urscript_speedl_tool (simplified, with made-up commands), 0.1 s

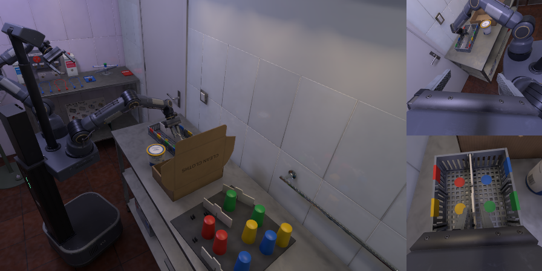R -126 1014 1460, 37 83 -42, -75 0 -66, 26. L -844 612 1593, 74 66 -15, -51 40 -76, 110. Base. Camera 1982, 3 57 82, 100 -6 0

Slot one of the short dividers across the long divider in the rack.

right: speedl(in_tool([0.073, 0.007, -0.106, 0.00, 0.00, 0.00]), a=5)
right: rq_move(195)
left: speedl(in_tool([0.000, 0.000, 0.000, 0.00, 0.00, 0.00]), a=5)
left: rq_move(0)
set_base([0.000, 0.000, 0.00])
